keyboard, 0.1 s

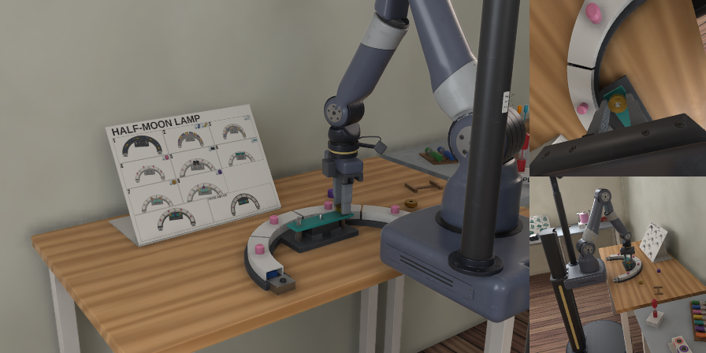R 169 544 1382, 0 100 0, 32 0 -95, 31. Base. Camera 612, 0 32 95, 100 1 0

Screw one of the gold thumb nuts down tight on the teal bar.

> s1 e12 x10
